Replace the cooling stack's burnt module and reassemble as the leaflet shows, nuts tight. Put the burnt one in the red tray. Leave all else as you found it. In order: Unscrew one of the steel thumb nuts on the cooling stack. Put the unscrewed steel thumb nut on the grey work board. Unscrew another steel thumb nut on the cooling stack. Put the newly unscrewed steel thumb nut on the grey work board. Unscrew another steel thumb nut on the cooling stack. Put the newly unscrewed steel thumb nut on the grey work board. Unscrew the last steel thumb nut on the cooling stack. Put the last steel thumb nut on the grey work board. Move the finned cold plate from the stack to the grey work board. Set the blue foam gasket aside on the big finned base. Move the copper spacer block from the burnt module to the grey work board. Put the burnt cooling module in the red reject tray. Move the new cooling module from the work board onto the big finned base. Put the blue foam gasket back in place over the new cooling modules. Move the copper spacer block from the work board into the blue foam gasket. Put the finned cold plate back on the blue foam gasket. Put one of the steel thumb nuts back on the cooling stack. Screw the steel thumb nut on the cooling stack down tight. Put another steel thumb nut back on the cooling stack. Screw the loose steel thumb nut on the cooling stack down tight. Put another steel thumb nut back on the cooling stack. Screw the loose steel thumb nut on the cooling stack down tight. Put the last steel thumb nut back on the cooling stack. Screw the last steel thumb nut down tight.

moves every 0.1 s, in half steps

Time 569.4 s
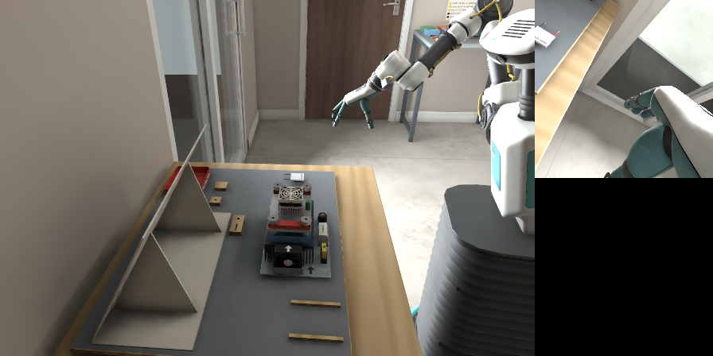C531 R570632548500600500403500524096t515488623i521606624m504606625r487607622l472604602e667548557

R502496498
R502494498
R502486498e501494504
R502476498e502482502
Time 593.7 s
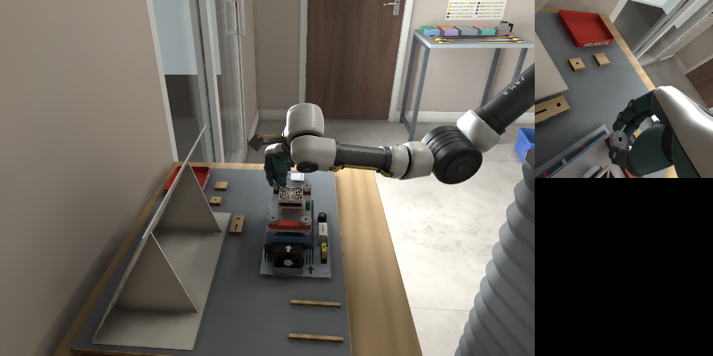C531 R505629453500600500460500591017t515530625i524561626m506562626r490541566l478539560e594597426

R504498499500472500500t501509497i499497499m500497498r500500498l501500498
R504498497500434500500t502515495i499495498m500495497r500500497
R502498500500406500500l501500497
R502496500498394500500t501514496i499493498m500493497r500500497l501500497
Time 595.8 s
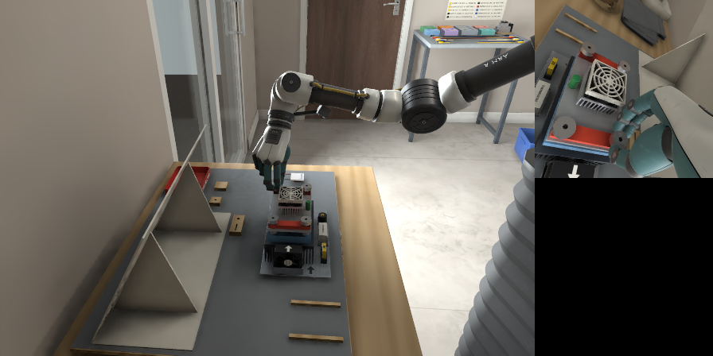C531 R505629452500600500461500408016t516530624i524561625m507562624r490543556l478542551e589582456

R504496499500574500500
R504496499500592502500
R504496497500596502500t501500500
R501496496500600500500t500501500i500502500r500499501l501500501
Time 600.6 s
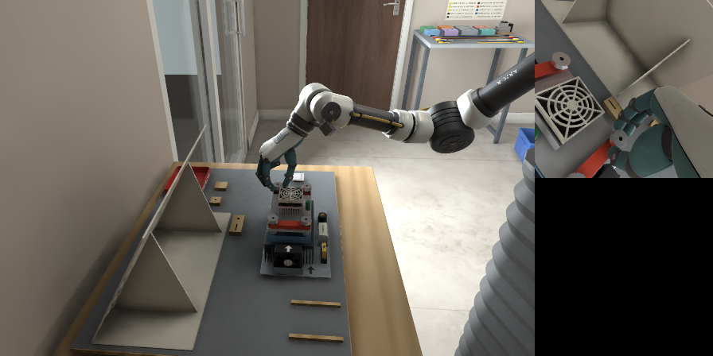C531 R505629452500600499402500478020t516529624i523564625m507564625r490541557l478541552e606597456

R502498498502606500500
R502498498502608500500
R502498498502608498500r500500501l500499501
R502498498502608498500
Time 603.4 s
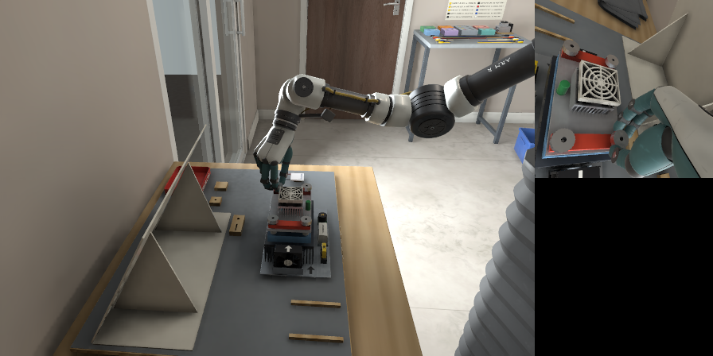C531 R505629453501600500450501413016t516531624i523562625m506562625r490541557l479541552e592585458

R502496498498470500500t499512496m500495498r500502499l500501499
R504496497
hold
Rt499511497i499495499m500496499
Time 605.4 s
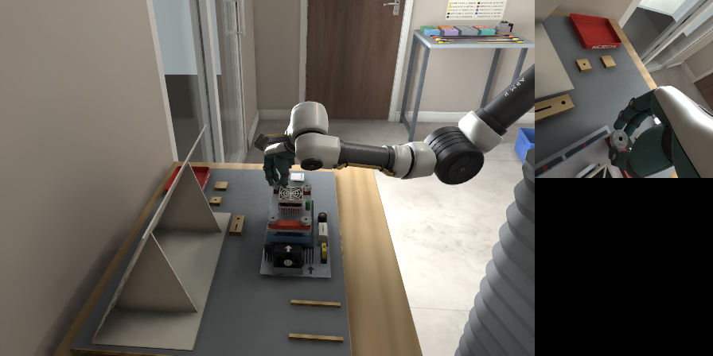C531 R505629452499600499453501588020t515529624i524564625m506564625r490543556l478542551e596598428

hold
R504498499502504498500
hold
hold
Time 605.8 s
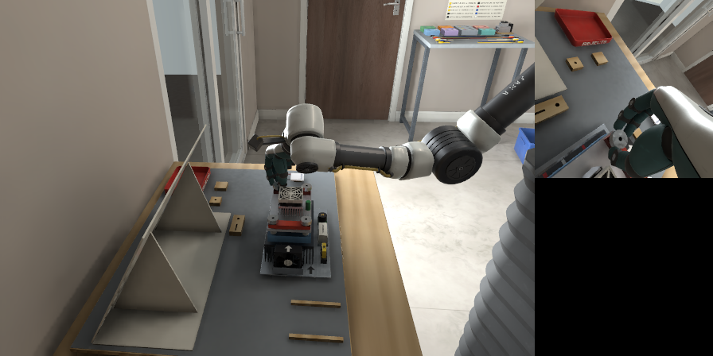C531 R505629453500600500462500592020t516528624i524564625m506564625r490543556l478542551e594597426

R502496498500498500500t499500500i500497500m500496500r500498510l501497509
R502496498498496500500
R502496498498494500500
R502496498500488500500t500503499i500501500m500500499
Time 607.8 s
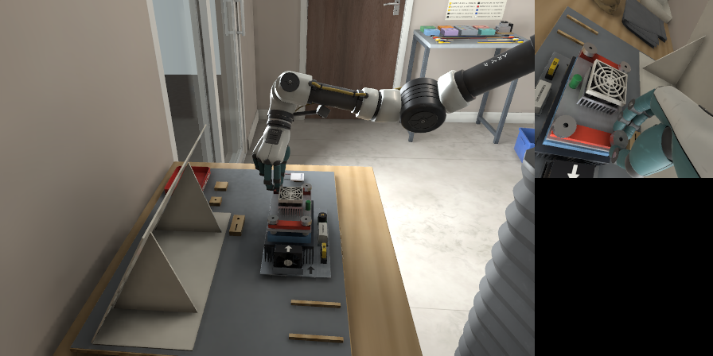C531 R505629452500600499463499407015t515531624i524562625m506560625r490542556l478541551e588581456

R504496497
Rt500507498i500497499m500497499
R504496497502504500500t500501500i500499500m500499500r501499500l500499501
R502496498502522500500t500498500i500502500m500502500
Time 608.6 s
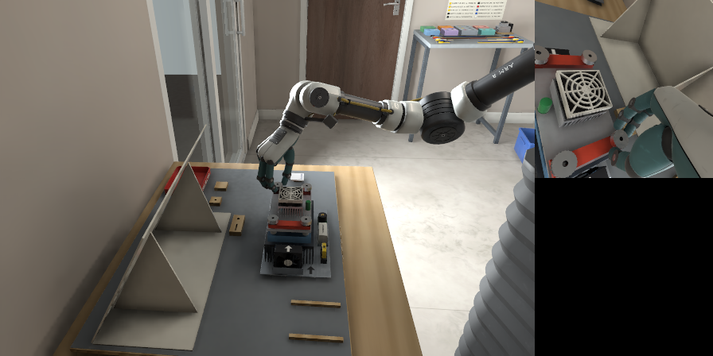C531 R505629452500600500415500447021t515528624i524565625m506564625r491542556l478540551e601591460

R502498498500600500500
R502498498500602500500
R501496496502604500500
R502496498502608500500
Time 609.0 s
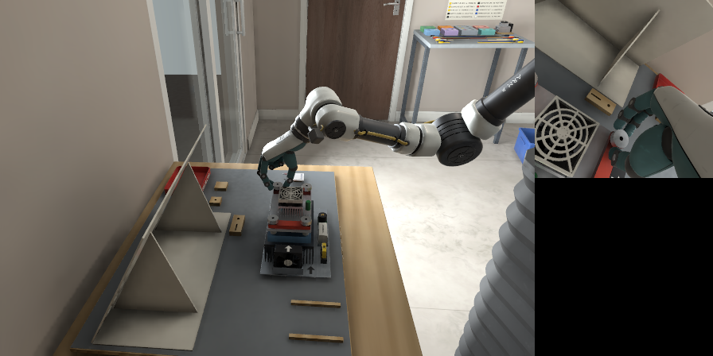C531 R505629452500600499402500517021t515528624i524565625m506564625r491542556l478540551e607600449

R500496498502608500500
R502498498502610498500
R502498498504608497500m500502500r499500503l501500502
R502496498504602497500r500499504l501499502
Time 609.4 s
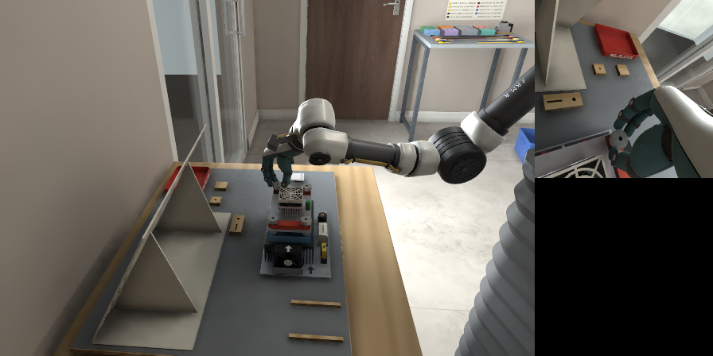C531 R505629453500600499435501576021t515528624i524565625m506564625r491542556l478540552e600600431

R501496496504568499500l501499502
R502496498502530500500i500501500m500501500r500499504l501498503
R504496499r499499504
Rr499500504l500500504
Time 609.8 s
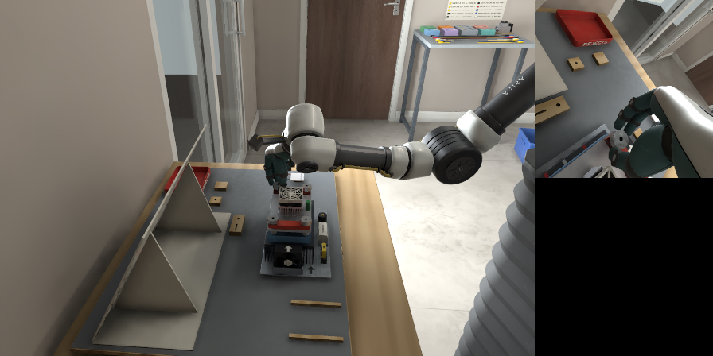C531 R505629452500600500461500592022t515528624i524566625m506565625r490540562l479538555e595597426

Rr500501503
Rr500500502l500501503
Rt500504500i500496500m500496500r500500502
R502498498500496500500
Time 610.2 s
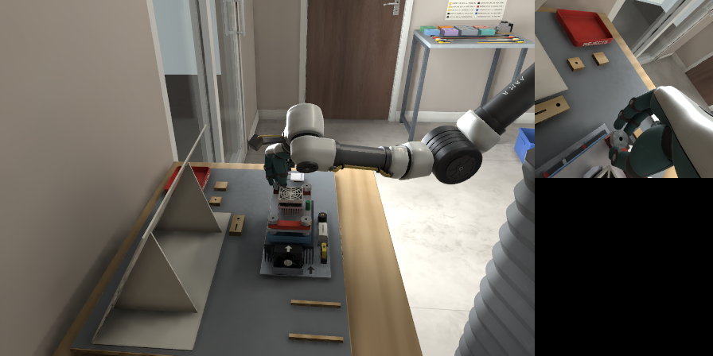C531 R505629452500600500461500592019t515529624i524564625m506564625r490540565l479539559e594597426

Ri500496500m500495500r500500501
R502496500500496500500t500501500i499500500m500499500
R502498498500476498500t501506498i499498499m500498498r500500499l500500499
R504498497500438500500t501512497i499496499m500496498r500500497l500500497
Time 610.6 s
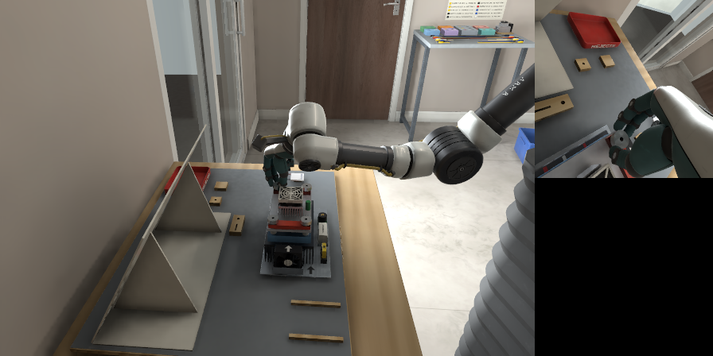C531 R505629452501600500454501589017t515530624i523563625m506562625r490540566l479539559e596598427

R504498499500408500500i499495499l501500497
R502496500500396500500r500500497
R502496500500392500500t500511497i499494498m500494498r500500497l501501498
R502496500498392502500t499512496l500500498
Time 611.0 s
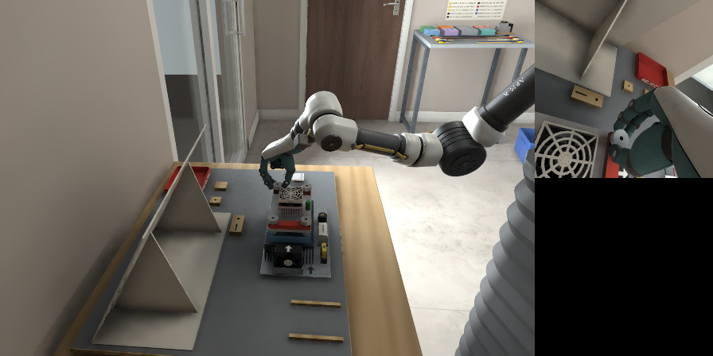C531 R505629452501600501404501528015t516532624i523562625m506562625r490540561l479540555e605602441

R502496498498392502500r500500497l500500498
R502496498498396500500r500500497l500500498
R500496498498398500500
R500496498498400500500r500501497l500501498
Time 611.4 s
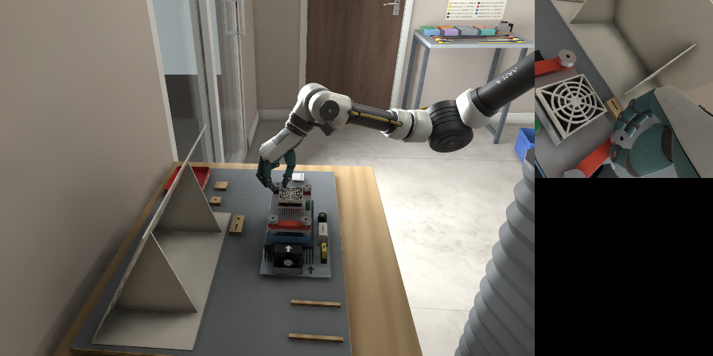C531 R505629452500600501410501456015t516532624i523562625m506562625r490540558l479540553e605595457

R502496498498400500500
R502496498498404498500
R500496498498410498500r499501499l500501499
R501496496498436500500
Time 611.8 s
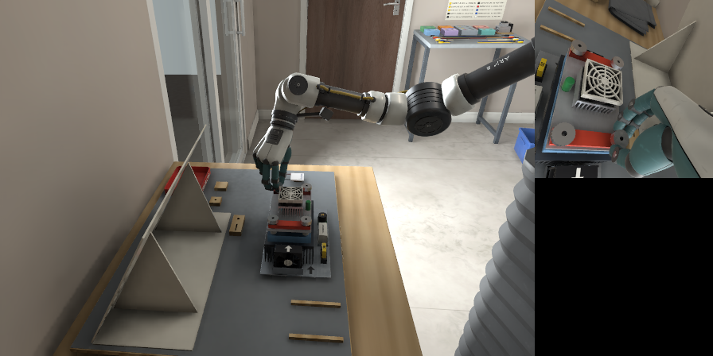C531 R505629453501600500456501410015t516532624i523562625m506561625r490542557l478541552e592584457

R501496496498470500500
Rt499512496r500502499
hold
Rt499511497i500496499m500496499r500501500
Rt499505499i500498500m500498500r500499500
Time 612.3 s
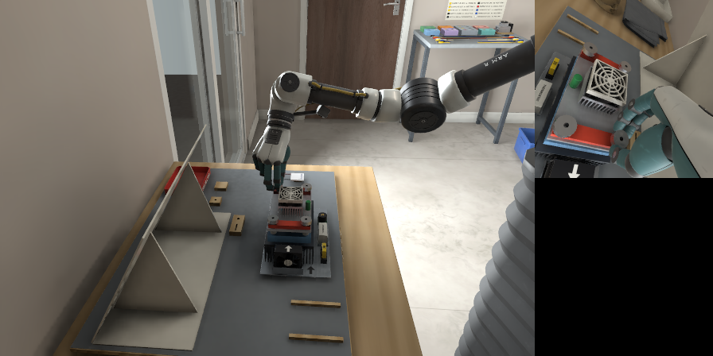C531 R505629453501600500463500407015t516531624i524562625m506561625r490543556l478542551e588581456

R504496497500506500500t500499500i500501500m500501500
R502496498502536500500t500498500i500503500m500502500
R502498500502572500500
R504496499500592502500
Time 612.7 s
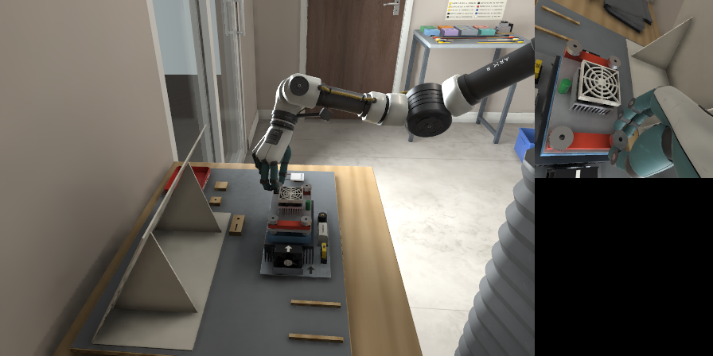C531 R505629452501600500447501415019t516528624i524563625m506562625r490542556l478542551e594587459

R505496497500598502500m500501500
R504496497500600502500i500499500
R501498496500602500500
R502498498502604500500
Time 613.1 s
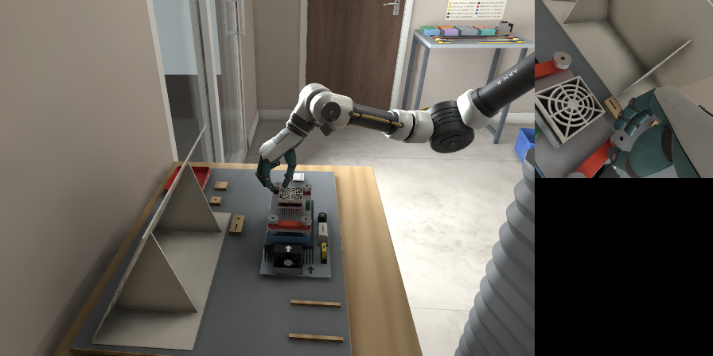C531 R505629452501600499403500478020t516529624i524564625m506564625r490542556l478542551e606597456

R502498498502608500500
R500496498502608500500
R500496498502608500500
R502498498504608497500
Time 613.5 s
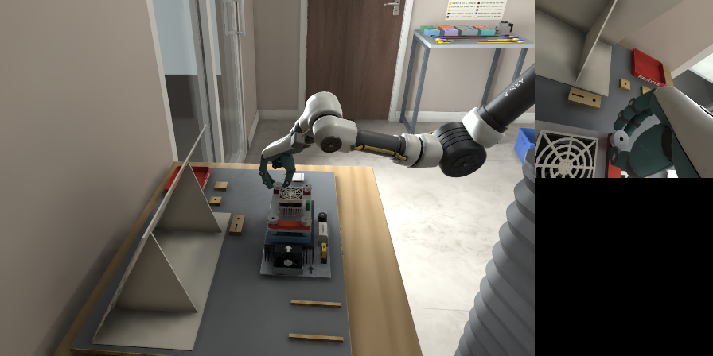C531 R505629452500600498415501552020t516529624i524563625m506564625r490542556l478542551e604602438

R502498500504608497500
R502496498504594499500
R502494498504554499500
hold
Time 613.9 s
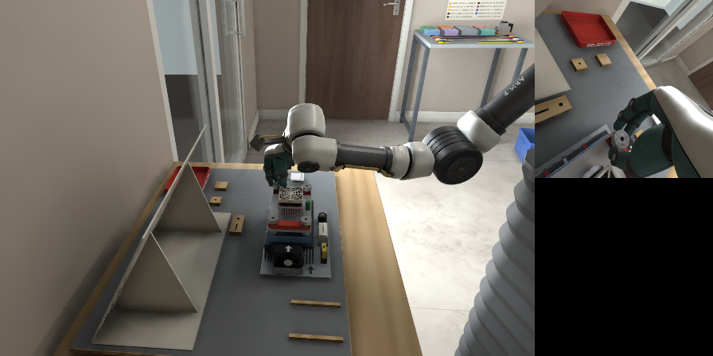C531 R505629452499600499458500591020t516529624i524563625m506564625r490542556l478542551e595597426

hold
hold
hold
Rt499504500i500496500m500496500r500498510l501498508
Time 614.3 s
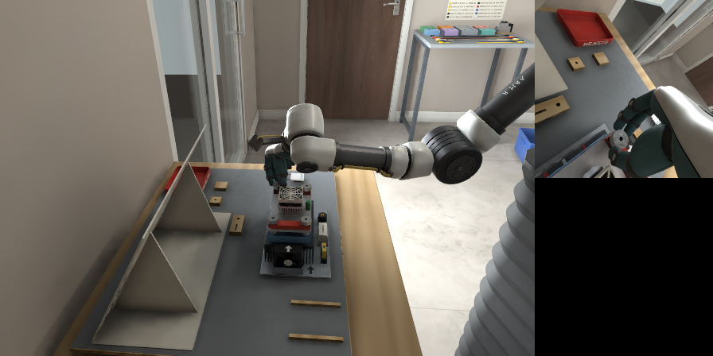C531 R505629452500600500461500592020t516529624i524563625m506564625r490542556l478542551e594597426

R502496498500496500500
Rm500501500
R504498499500488500500t500502499i499500500m500499499
R504498499500454500500t501508498i499498499m500496498r500501498l500500499
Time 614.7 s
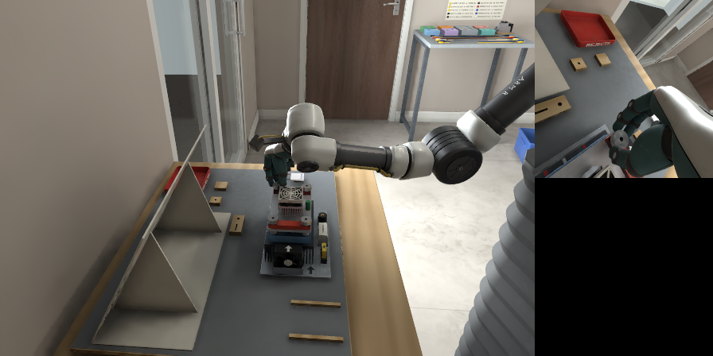C531 R505629452500600500457500590017t515530624i524562625m506564625r490540566l479539559e595597426

R504498499500416500500t501509498i499497499m500494498r500500497l500500497
R504496499498398500500
R502496500498394500500t499510497i499495498r500500497l501501498
R502496500500392500500t499511497m500494498r500500497l501501498
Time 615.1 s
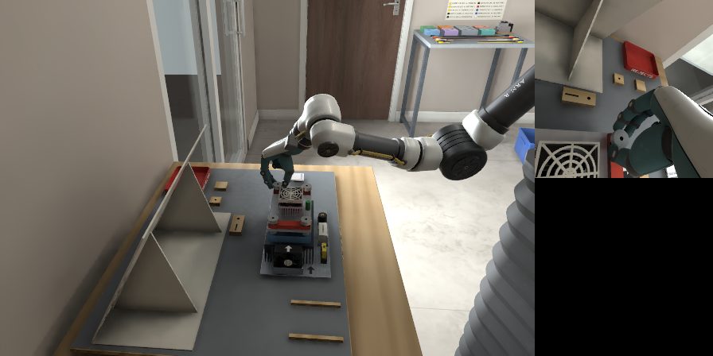C531 R505629452501600500415501553016t517532624i524562625m506563625r490540563l479540556e604602439

R502496500500392502500t499512496i499494498l501501498
R502496498498396502500r500500497l500500498
R502496498498396500500l500500498
R502496500498398500500t498511497r500501497l500500498
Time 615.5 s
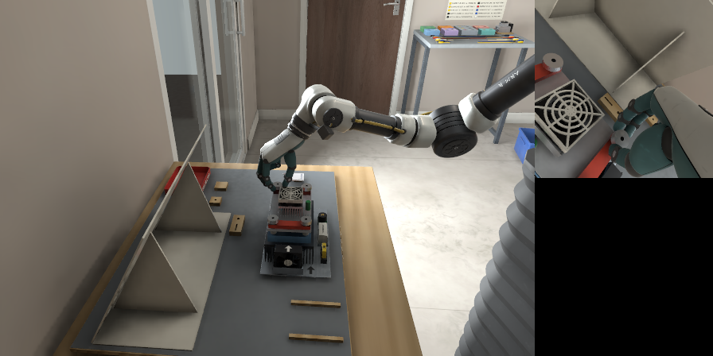C531 R505629452501600501402501479015t517532624i523561625m506562625r490540560l479540554e606596456

R502496500498402500500
R502496498498404500500i499495499r500501498l500501498
R500496498498404498500
R500496498498422498500
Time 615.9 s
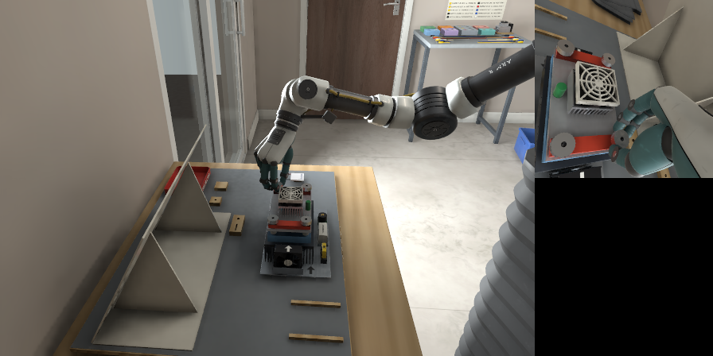C531 R505629453500600501445501416015t516532624i523561625m506562625r490541557l478541551e593586458

R502496498498456500500r499501499
hold
hold
R502496498500502498500t498510497i500497499m500496498r500501500
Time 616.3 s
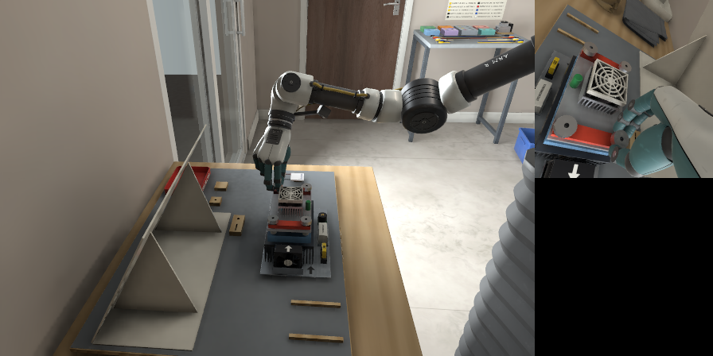C531 R505629453500600500463500407015t517531624i523561625m506562625r490542556l478542551e588582456

R502496498500510498500t499504499i500499499m500498499
R502496498500542500500t500499500i500501500m500501500r500499500
R502496498500578502500t500497500i500503500m500503500r500499500
R504496497500596500500
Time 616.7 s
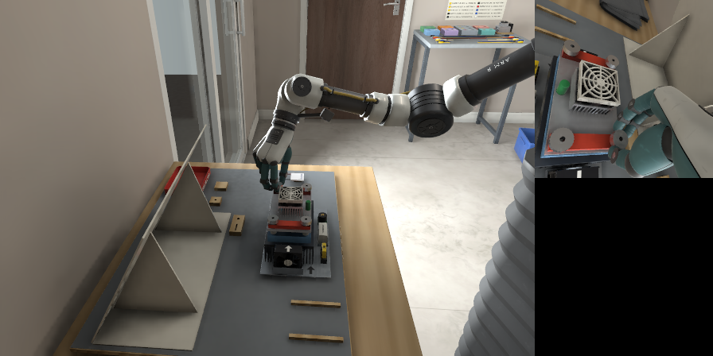C531 R505629453501600500438501422019t516529624i524563625m506563625r490541556l478542551e596587459

R504496497500598500500
R502498498500598502500
R501498496502600502500i500501500r500499502l500499501
R502498498502604500500t499500500i500502500m500501500r500499506l501498505
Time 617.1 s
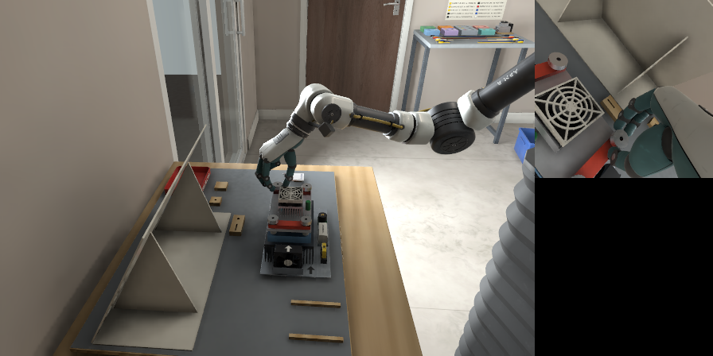C531 R505629452500600500402500481021t516528624i524564625m506565625r490541557l478541551e606597455

R502496498502608500500r500499505l500499504
R502498498502610500500l500499503
R502498498502608500500r500500502l500500502
R502498498502608500500r500500502
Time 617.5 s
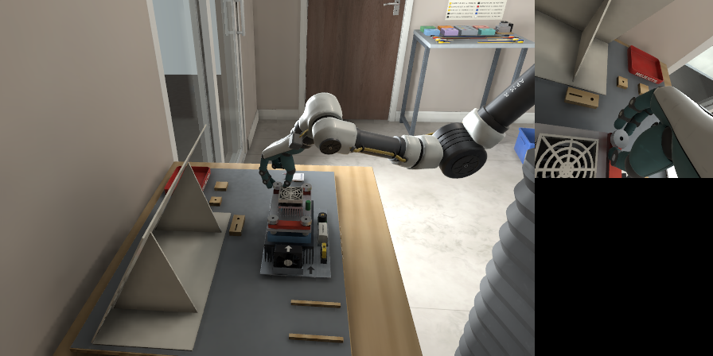C531 R505629452500600499417501555023t515528624i524566625m506566625r490540562l478540556e604602437

R502496498504608497500r500500502
R502496498504584497500r500500502l500500502
R502494498504544497500r500500502
R504496499r500500502
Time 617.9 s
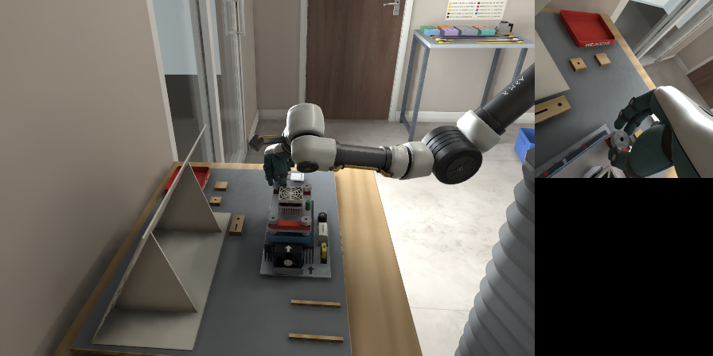C531 R505629452500600500461500592023t515528624i524566625m506566625r490540564l478540558e594597426

Rl501500501
R504496497500500500500r500500501
hold
Rl500500501
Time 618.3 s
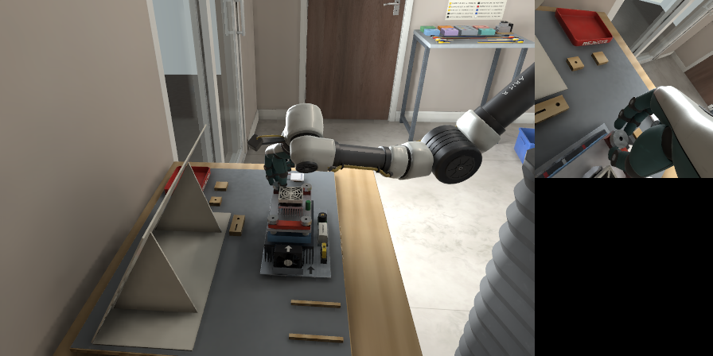C531 R505629452500600500461500592023t515528624i524566625m506566625r490540566l479540559e594597426

R502496498500498500500t500505500i500496500m500496500
R502496500500496500500
R504498499500496500500i500496500m500496500
R504498499500496500500t500501500i500501500m501500500
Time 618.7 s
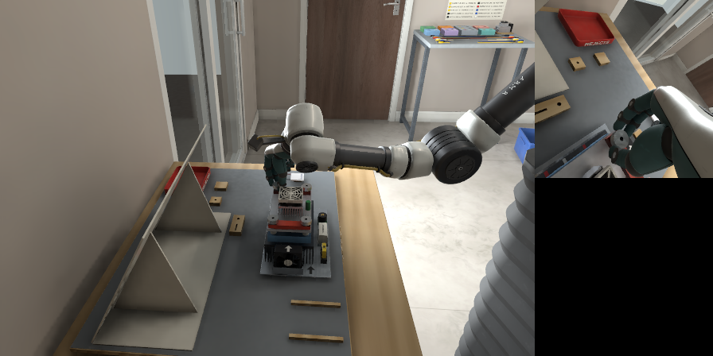C531 R505629452501600500460500591018t516530625i524563625m506563625r490540566l478540560e594597426

R502498500500474500500t500506498i499499499m500498499r500500499l500500499
R502498500500434500500t500511497i499496499m500496498r500500497l500500497
R504498499500404502500t500515495i499494498m499494497l501500497
R504496501500392502500t500513496r500500497
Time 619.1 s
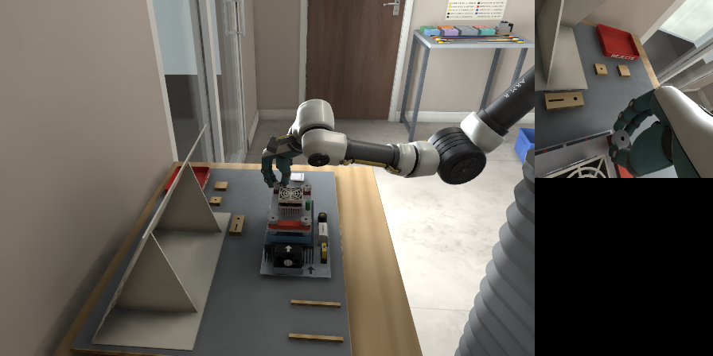C531 R505629452501600500427501569016t516532624i523562625m506563625r490540564l478540557e601601433

R502496502498390500500t500513496m500494498r500500497l501501498
R500496502498392500500l501500498
R502496500498392502500t499513496r500500497l500500498
R502496500498396502500t498513496r500500497l500500498
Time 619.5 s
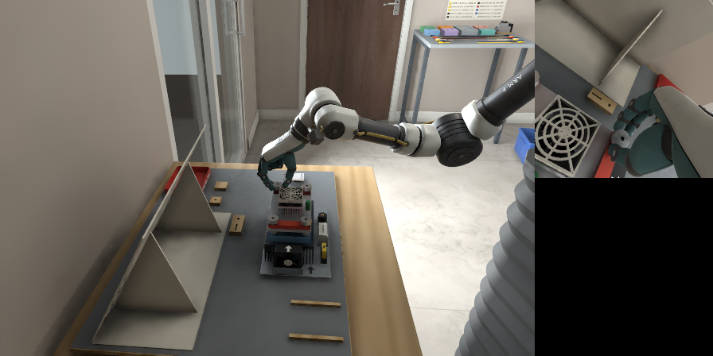C531 R505629452501600500400501498015t517532624i523562624m506563625r490540561l479540555e607599451

R500496500498398500500
R500496500498400500500r500501497l500501498
R500496500498402502500
R500496500498402502500
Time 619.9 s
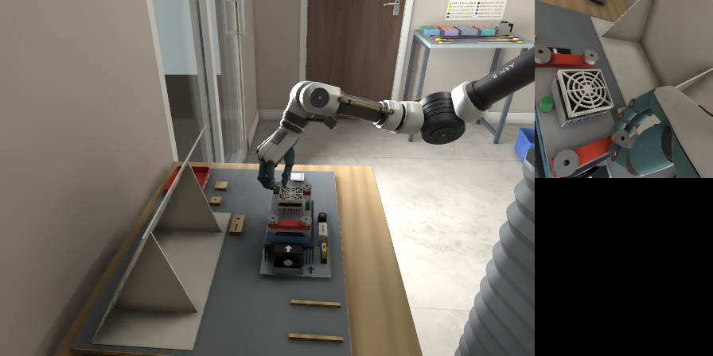C531 R506629452501600500421501439015t517532624i523562624m506563625r490540558l479541553e599590460

R500496498498410500500r500501499l500501498
R499494496498438500500
hold
R499496496500494500500t498513496r499502499
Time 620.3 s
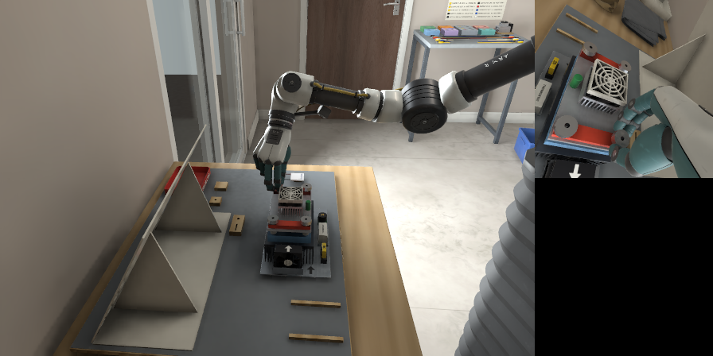C531 R505629453500600500462500408015t517532624i523562624m506563625r490541556l478542551e588582456

hold
hold
R502496498
hold
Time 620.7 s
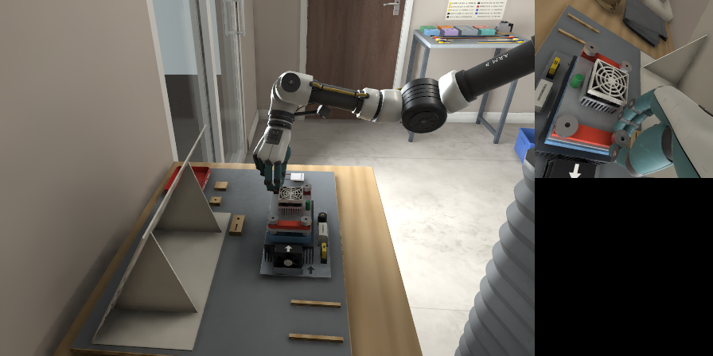C531 R506629453500600500463500407015t516532624i523562624m506563625r490543556l478542551e588582456

hold
hold
R499496496500502500500t498511496
R499496496500510500500t499505499i500498500m500498500
R499496496500542500500t500499500i500501500m500501500
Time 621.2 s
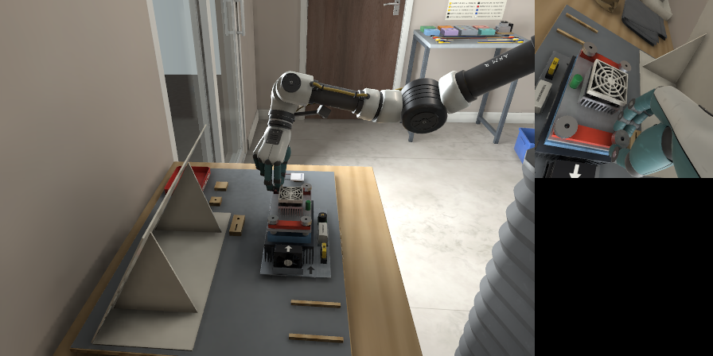C531 R505629453501600500460500408016t516531624i523562624m506563625r490543556l478542551e589582456

R499496496500578500500t500498500i500503500m500503500
R501496496500596500500
R504496497500600502500m500501500
R503496495500600502500
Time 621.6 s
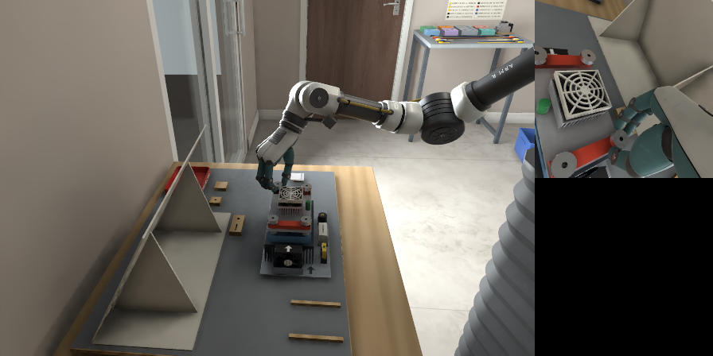C531 R505629453501600500415501448021t516529624i523564624m506565625r490543556l478542551e603592459

R503496495500602502500t501501500i500499500
R501496496500604500500
R500498498502608500500t500499500r500498502l500499502
R500498498502610500500
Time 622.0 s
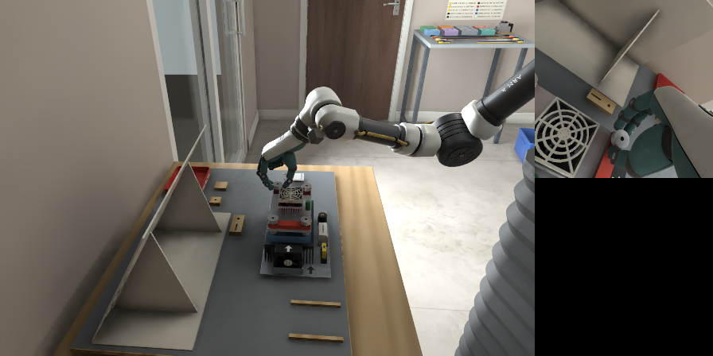C531 R505629452500600499400501509020t516529624i523564624m506565625r490543556l478542551e607601446

R502496498502610500500r500499502
R502496498502610500500i500501500r500500502l501500502
R502496498504610499500m500501500r500500502l501499502
R502496498504586499500l500500502
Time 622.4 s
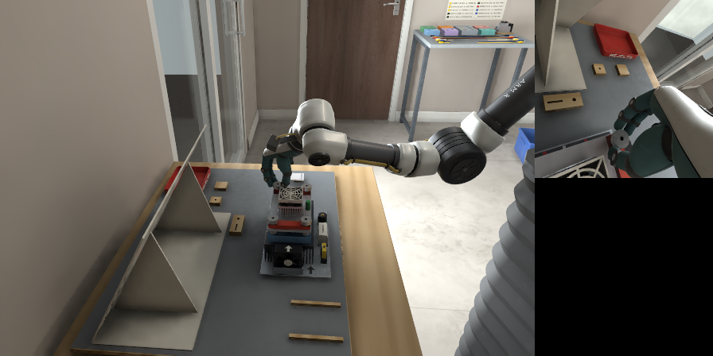C531 R505629452500600499444501583022t516528624i523564625m506565625r490541559l478541554e598599429

R502494498502544500500r500500502l500500502
R504496499502514498500t499500500i500501501r500499504l500500502
R504496499r500499505
Rr500499503l500500502
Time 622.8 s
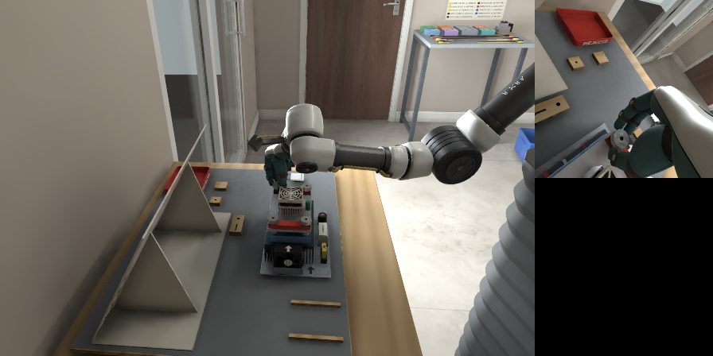C531 R505629452500600500461500592023t515528624i524565625m506566625r490540563l478540556e594597426

Rr500500502
R502496498500498500500t500505500i500495500m500496500r500500502l501499503
R502496498500496502500
R502496500500496502500i500495500m500496500l501499502
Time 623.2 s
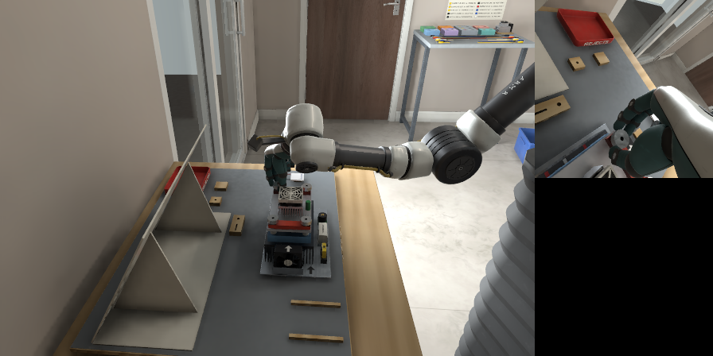C531 R505629452500600500461500592019t515530624i524563626m506564625r490540566l478540558e594597426

R504496499500496500500t500502500i500498500m500499500
R504498499500472500500t500508498i499496499m500497499r500500498l500500499
R502498500500434500500t501513496i499494498m500495498r500500497l501500497
R504498499500404500500t501515495i499493497m499494497
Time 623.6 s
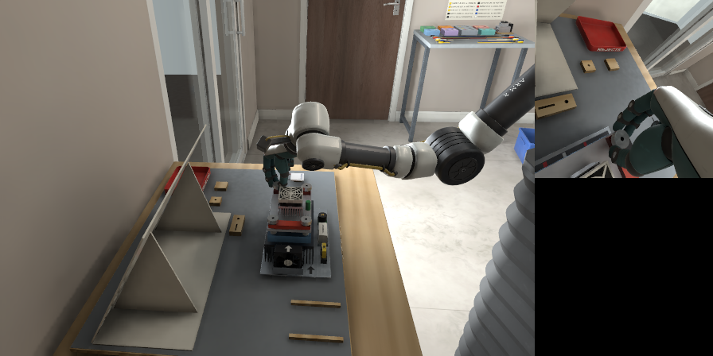C531 R505629452500600500441500581016t516531625i524562626m507563625r490540565l479539558e598600429

R504496499500394500500t501516495i499492497m499493497r500500497l501501497
R502496500500392500500r500500497
R500496500498392500500t500514496l500500498
R502496500498392502500m500494498r500500497l500500498
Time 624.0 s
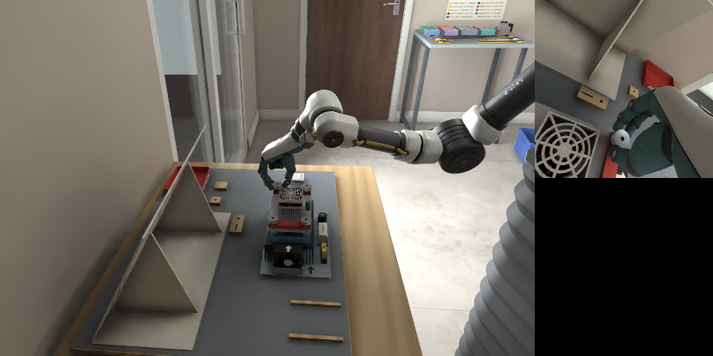C531 R505629452501600500402501518015t516531624i524561625m506562625r490540561l479540555e606601446

R502496500498394502500
R500496500498396500500t499515495r500501497l500501498
R500496500498400500500
R500496498498402500500
